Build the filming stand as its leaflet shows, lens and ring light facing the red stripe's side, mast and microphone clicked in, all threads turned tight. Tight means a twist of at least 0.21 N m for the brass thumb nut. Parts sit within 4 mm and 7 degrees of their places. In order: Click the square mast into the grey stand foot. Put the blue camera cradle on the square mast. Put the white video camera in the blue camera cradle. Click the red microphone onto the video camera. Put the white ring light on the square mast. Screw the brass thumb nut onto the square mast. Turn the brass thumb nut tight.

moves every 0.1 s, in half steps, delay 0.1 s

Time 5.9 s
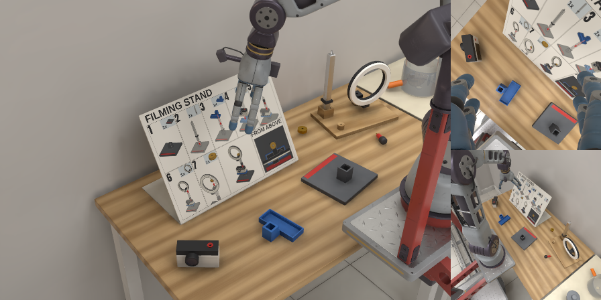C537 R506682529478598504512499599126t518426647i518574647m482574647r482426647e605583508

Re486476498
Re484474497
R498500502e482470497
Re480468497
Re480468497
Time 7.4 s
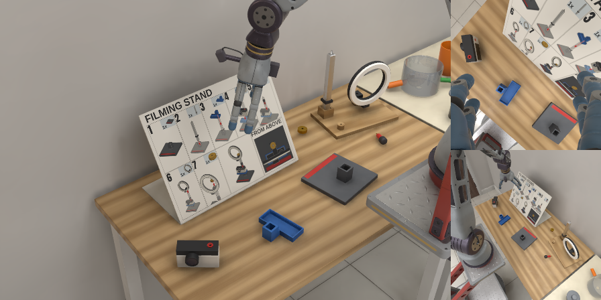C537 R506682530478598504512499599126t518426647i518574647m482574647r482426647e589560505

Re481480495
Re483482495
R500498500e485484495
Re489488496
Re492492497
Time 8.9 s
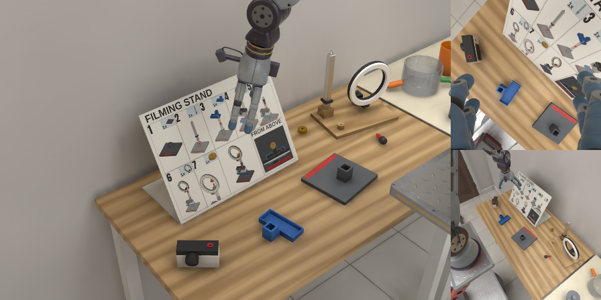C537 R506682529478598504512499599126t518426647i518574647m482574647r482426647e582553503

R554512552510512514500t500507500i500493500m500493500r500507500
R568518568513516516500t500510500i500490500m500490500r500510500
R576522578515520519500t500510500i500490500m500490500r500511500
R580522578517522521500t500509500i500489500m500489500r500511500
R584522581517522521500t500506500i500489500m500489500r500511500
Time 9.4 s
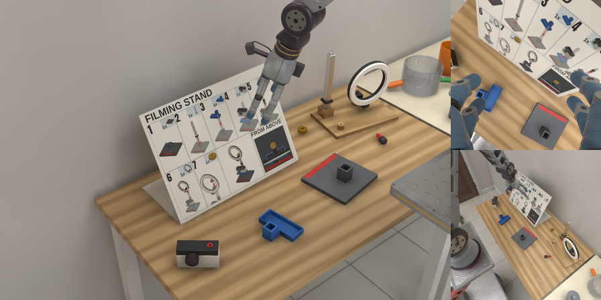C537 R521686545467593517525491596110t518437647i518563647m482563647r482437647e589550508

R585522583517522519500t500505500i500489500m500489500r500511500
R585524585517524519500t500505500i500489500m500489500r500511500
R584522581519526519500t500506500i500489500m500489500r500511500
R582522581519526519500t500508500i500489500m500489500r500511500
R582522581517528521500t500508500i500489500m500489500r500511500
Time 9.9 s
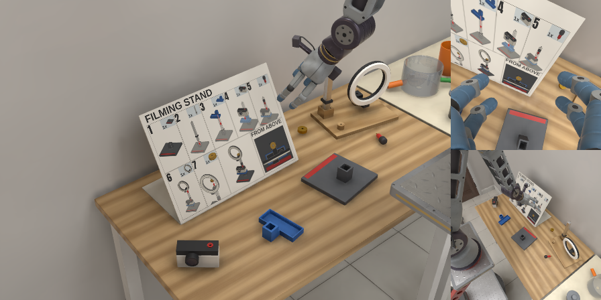C537 R543692568456581539548484586085t518447647i518547647m482547647r482453647e594552521

R581524583517528521500t500509500i500496500m500496500r500504500
R581524583519528521500t500509500i500495500m500495500r500504500
R577524582518530523500t500509500
R575526584520530526500t500501499i500493499m500493499r500507499
R570528589520530528500t500511498i500479495m500479495r500521495
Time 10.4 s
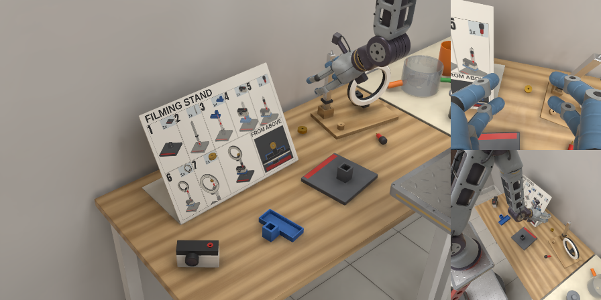C537 R565697591454563562572485568061t518460647i518537647m482537647r482462647e598563544

R561532594519528530500t500502500i500500499m500500499r500500499
R543534594519526530500i500505501m500505501r500495501
R525534591518522527500t500498501
R506528574513514518500
R493522552508508512500
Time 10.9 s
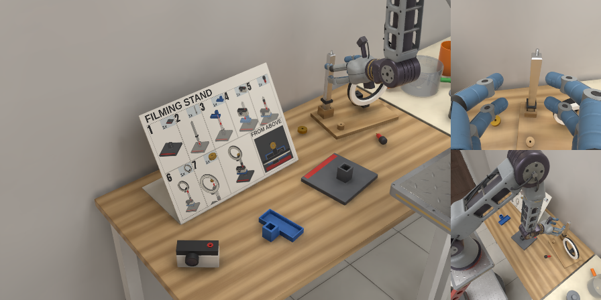C537 R579705616458539582588497547054t518464647i518534647m482534647r482466647e604586567

R492510525
R497502508
hold
hold
R493508515t500502500i500498500m500498500r500502500
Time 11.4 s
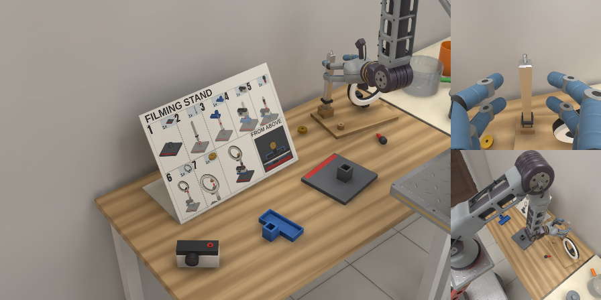C537 R578708623459534585590500543055t518464647i518535647m482535647r482464647e603592571

R485514530t500506500i500494500m500494500r500506500
R484514532t500509500i500491500m500491500r500509500
R488510524t500511500i500489500m500489500r500511500
R494508513t500511500i500488500m500488500r500512500
R497502504t500511500i500488500m500488500r500512500
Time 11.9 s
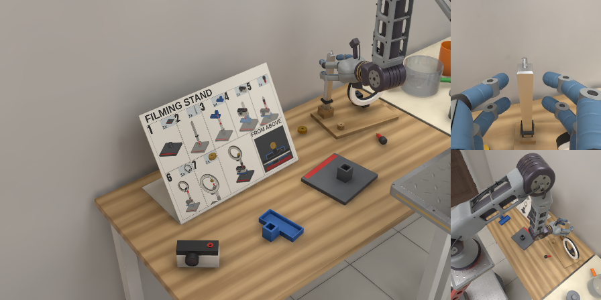C537 R575711630459534585590500543039t518473647i518528647m482528647r482472647e603595572

Rt500511500i500488500m500488500r500512500
Rt500504498i500495498m500495498r500505498
Rt500514494i500480491m500480491r500520491
Rt500525487i500466480m500466480r500534480
Rt500532482i500458472m500458472r500542472
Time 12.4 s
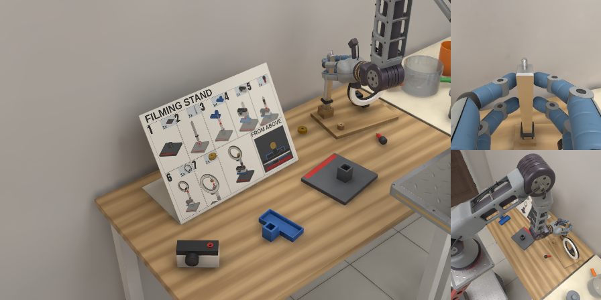C537 R575711630459534585590500543014t518485646i518515646m482515646r482485646e602595572

hold
R500496500i500458472m500458472
R500480500r500540473
R500464500
R502454498
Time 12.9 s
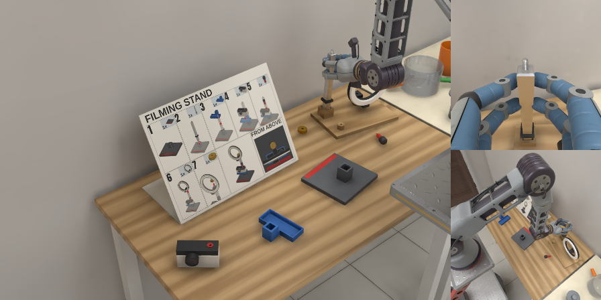C537 R575709630459534585590500543011t518487645i518514645m482514645r482487645e603593571

R501450496498502498500
R498448486496512499500
R497450471496524499500
R495452444496534499500
R493454420494542499500
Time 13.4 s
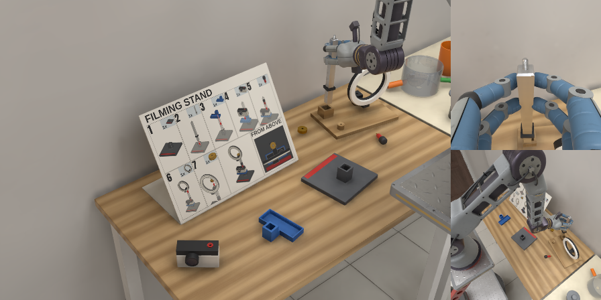C537 R575696627467536587594500535011t518487645i518514645m482514645r482487645e601580561

R495462400494546499500
R497474388494548497500
R496484382496548497500
R496490378498546498500
R498494378498546498500
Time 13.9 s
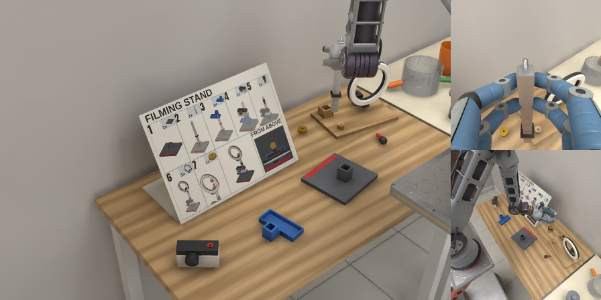C537 R575687597508540591600500491011t518487645i518514645m482514645r482487645e577567529

R498498378500546498500
R496506378502546498500
R498516380504548499500
R497528388505550497500
R497542400505548495500
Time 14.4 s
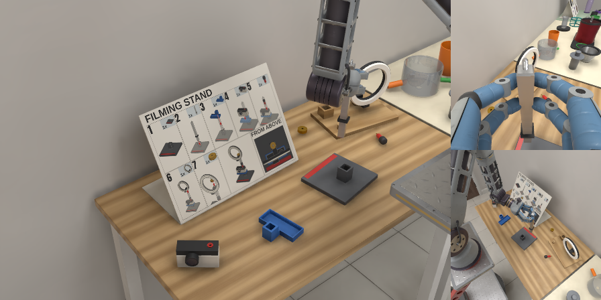C537 R576688567542539582589500455011t518487645i518514645m482514645r482487645e564570510

R497548433505538497500
R500546465504526499500
R500530488
R501510496500504498500
hold
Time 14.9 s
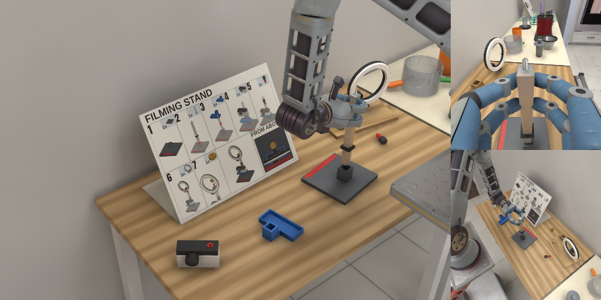C537 R576698551564534568573501431011t518487645i518514645m482514645r482487645e551583504

hold
R500502500
R500506502
R499508504498500498500
R500510502
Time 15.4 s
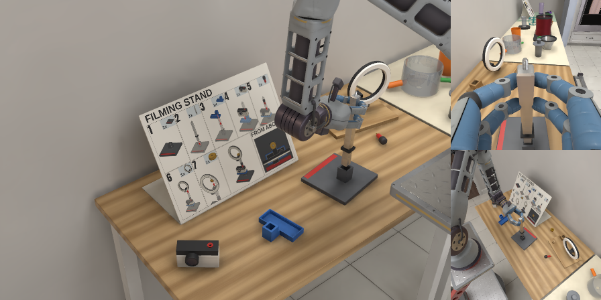C537 R576699551565534568572500431011t518487645i518514645m482514645r482487645e551584504

R500510500
R500510500
R500512502
R500512500
R500510500
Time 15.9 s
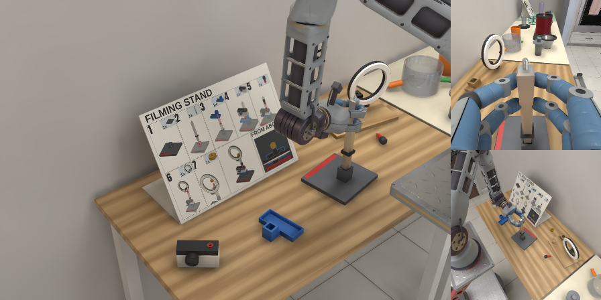C537 R576702552565534568572499431011t518487645i518514645m482514645r482487645e549587505

R500510500
R500512500
R500512500
R500510500
R500510500
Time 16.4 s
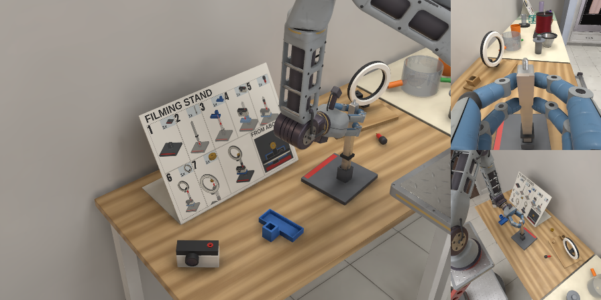C537 R576705552565534568572499431011t518487645i518514645m482514645r482487645e548590506

R498510500
R498512500
R500512500
R500510500
R500510500
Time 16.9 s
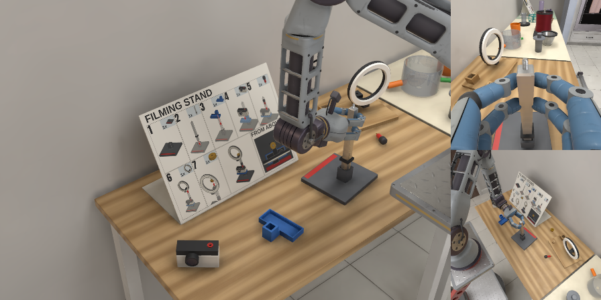C537 R576708552565534568572499431011t518487645i518514645m482514645r482487645e546593506

R500512500
R500512500
R500510500
R500510500
R500512500
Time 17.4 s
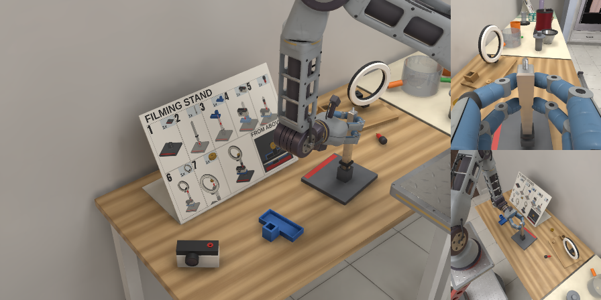C537 R576711552565534568572499431011t519487645i518514645m482514645r482487645e545595506

R500514500
hold
R500510502
R500506502
R500500502
R500496502
